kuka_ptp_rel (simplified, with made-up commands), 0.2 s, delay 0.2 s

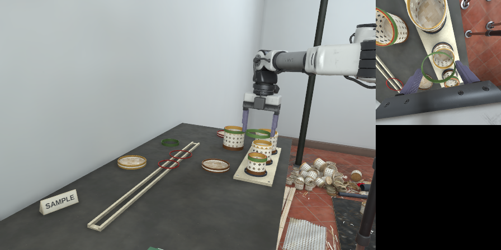R joints -88 92 93 138 92 87 44, 546 105 115, 1 1 -100, -100 9 0, 82. Torso joints 612. Base. Camera 434 1045 357, 35 -90 -25, -93 -37 5

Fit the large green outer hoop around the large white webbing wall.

PTP_REL {A1 6.54, A2 -0.13, A3 -0.07, A4 1.39, A5 -0.36, A6 0.01, A7 -7.95}
GRIP(71.8)
